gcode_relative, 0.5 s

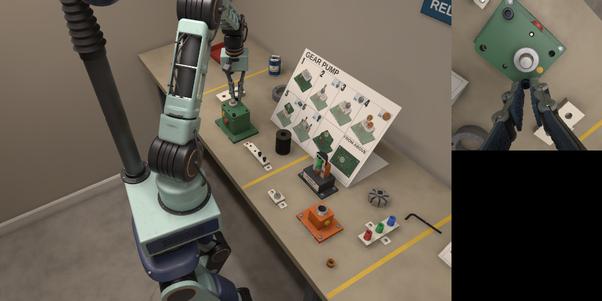R 353 397 981, -1 0 -100, -90 44 1, 11. Base. Camera -48 -648 1805, 22 67 -71, 93 -37 -6

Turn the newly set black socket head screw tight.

G91 G1 X4.1 Y-5.3 Z-0.3 A-0.4 B-0.1 C-60.6 S0.0
